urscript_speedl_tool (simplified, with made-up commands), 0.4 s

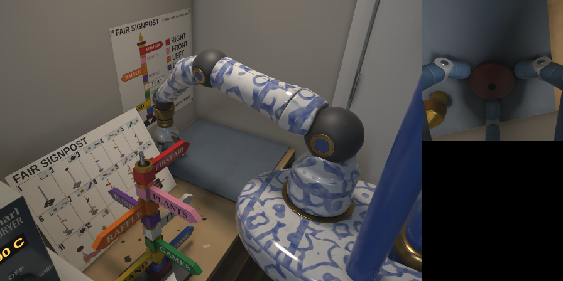R -162 702 963, 0 100 0, -99 0 -15, 55, tips 0 -36 137, 31 18 137, -31 18 137. Base. Camera 715, 0 54 84, 100 -1 0

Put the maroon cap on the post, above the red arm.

speedl(in_tool([0.000, 0.000, 0.000, 0.00, 0.00, 0.00]), a=5)
rq_move(176)
set_thumb([0.000, 0.016, -0.012])
set_index([-0.012, -0.007, -0.012])
set_middle([0.013, -0.009, -0.013])
set_base([0.000, 0.000, 0.000])
